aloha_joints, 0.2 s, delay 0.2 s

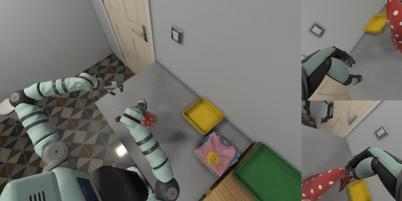R joints 95 8 -45 78 82 -103 72, 494 181 317, 6 4 -100, 77 63 8, 0, tips 12 37 103, 18 43 105, 4 44 104. L joints 71 114 -61 119 110 -51 33, 454 394 280, 7 -1 -100, -98 20 -7, 33, tips 12 -17 104, 17 -62 105, 4 -62 105. Torso joints 243. Base. Camera 394 -127 983, 22 43 -88, 78 -61 -11
[1.231, 1.990, -1.064, 2.085, 1.921, -0.894, 0.574, 0.41, 0.012, -0.017, 0.104, 0.017, -0.062, 0.105, 0.004, -0.062, 0.105, 1.663, 0.141, -0.789, 1.369, 1.436, -1.802, 1.256, 0.00, 0.012, 0.037, 0.103, 0.018, 0.043, 0.105, 0.004, 0.044, 0.104, 0.243, 0.000, 0.000, 0.000]

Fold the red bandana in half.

[1.226, 1.982, -1.066, 2.090, 1.909, -0.886, 0.576, 0.41, 0.012, -0.016, 0.104, 0.017, -0.062, 0.105, 0.004, -0.062, 0.105, 1.583, 0.235, -0.809, 1.497, 1.456, -1.751, 1.195, 0.00, 0.016, 0.059, 0.091, 0.016, 0.028, 0.097, 0.004, 0.038, 0.100, 0.243, 0.000, 0.000, 0.000]
